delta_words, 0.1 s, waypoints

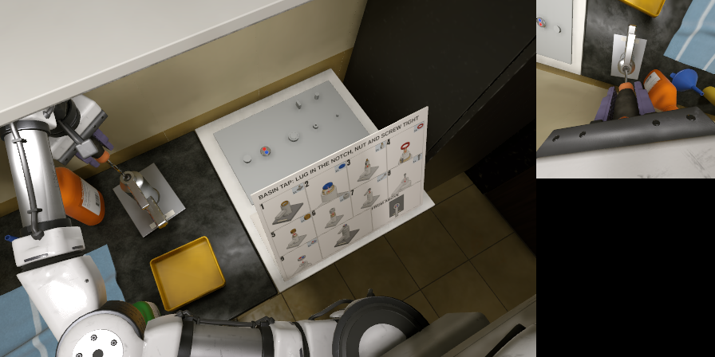R -334 583 297, 3 100 2, -51 4 -86, 31. Base. Camera 871, -1 92 38, 100 1 0

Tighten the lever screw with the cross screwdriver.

R right 0 cw 16 close 9 B500500500
